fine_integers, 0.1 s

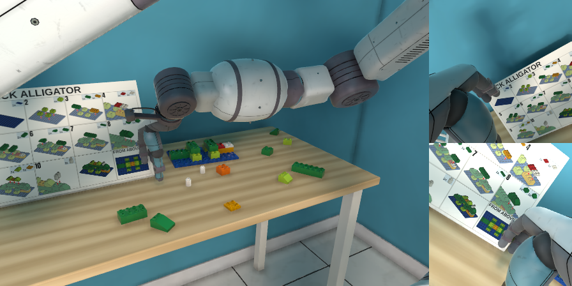R 594 178 826, 4 0 -100, 99 -9 4, 80, tips 21 7 153, 30 108 155, 5 108 154. L 637 451 1133, 0 0 -100, -100 0 0, 119, tips 21 14 152, 30 -130 154, 6 -130 154. Base. Camera -151 461 1199, 78 -50 -37, -53 -85 1
59408,17754,82593,23025,20962,501,8044,2131,748,15332,2996,10828,15486,537,10836,15425,63678,45089,113335,-22212,22201,-7,11900,2140,1351,15194,2994,-12960,15360,581,-13012,15448,0,0,0

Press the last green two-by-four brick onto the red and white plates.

55773,22277,81993,22752,21264,507,8125,2148,718,15330,3002,10850,15486,541,10858,15428,63668,45072,113275,-22215,22209,-18,11900,2136,1350,15194,2995,-12959,15360,581,-13010,15448,3,-11,1
